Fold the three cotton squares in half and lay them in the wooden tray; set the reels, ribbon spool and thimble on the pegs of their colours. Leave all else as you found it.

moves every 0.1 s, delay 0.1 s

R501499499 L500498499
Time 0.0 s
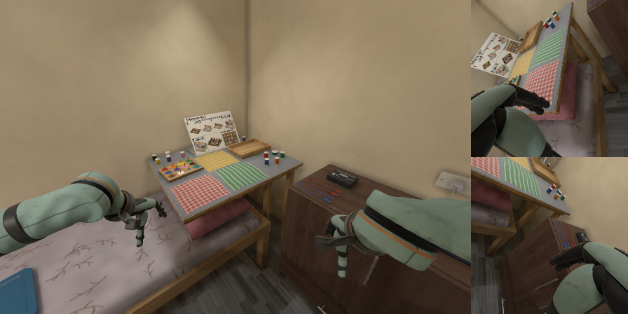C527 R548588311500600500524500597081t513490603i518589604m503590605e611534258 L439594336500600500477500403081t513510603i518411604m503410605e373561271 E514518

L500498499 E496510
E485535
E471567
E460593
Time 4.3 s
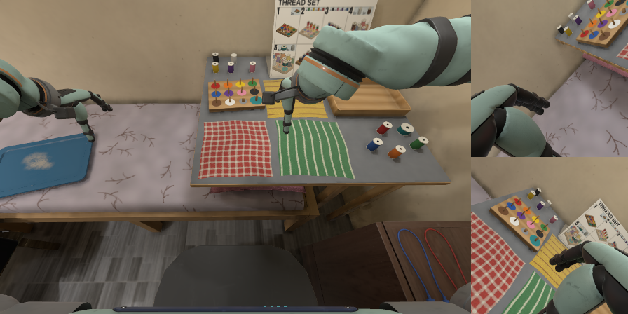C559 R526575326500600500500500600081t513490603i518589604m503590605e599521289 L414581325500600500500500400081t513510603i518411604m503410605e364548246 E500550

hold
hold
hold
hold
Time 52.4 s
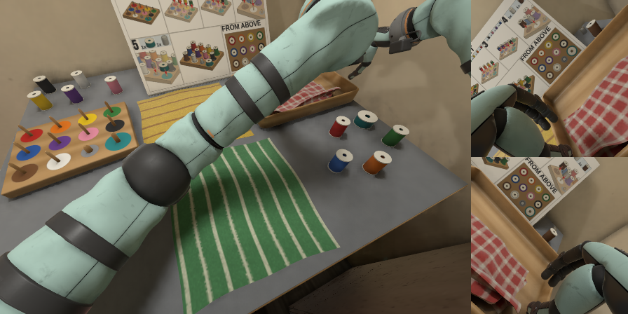C554 R569557361493599515461483590030t513518604i517561606m504561605e603546270 L517557339493599516539517410030t513482604i518440605m503439605e469552280 E500528

Le484473508
Le485471506
Le488471504
Le493479502
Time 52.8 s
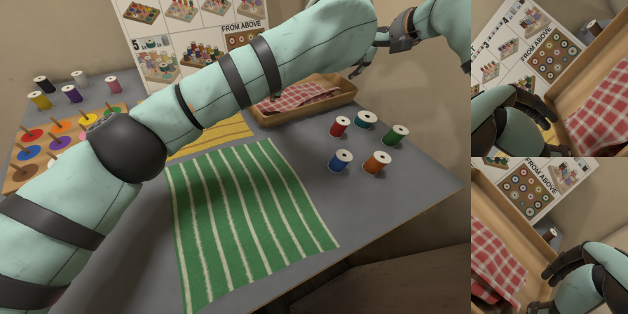C554 R569557361493599516461483590030t513518604i517561606m504561605e603546270 L517557339492598516539518410030t513482604i518440605m503439605e461538284 E500528

hold
hold
hold
hold
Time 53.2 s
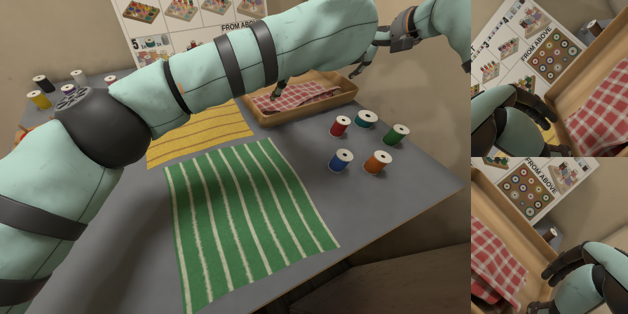C554 R569557361493599515461483590030t513518604i517561606m504561605e603546270 L517557339493599516540517410030t513482604i518440605m503439605e460535284 E500528

R494499502t500503500i500497500m500499500 L499500503499501499500t500498500i500501500m500501500
R488501507498500499500t501510498i500493498m500497499 L499501509498503499500t501489498i499507499m500504499
R482503511497500498500t500503500i500497500m500499500 L499504513497504499500t500498500i500502500m500501500
R480505512496500498500t500499500i500501500m500499500 L499506515496505498500t501489497i500508498m500505499
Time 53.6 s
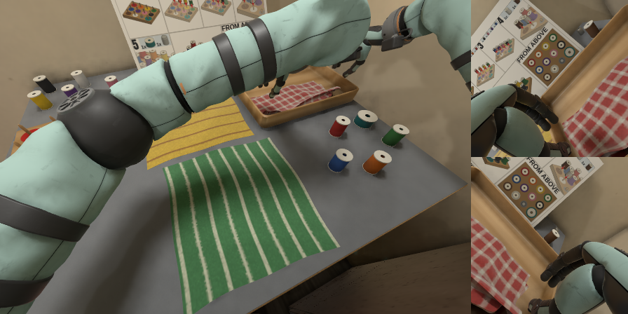C554 R564558365494599513461486591021t513524604i517556605m504559605e598545274 L517558343494599513536514408021t513476604i517444605m503442605e462535284 E500528

R482508511496500498500 L498508515496506498500t499504501i500498501m500499501
R484510510497500498500 L498510513496506498500i500497501
R487511508497500498500 L497511510496505498500
R490512506496500498500 L497512507496505498500
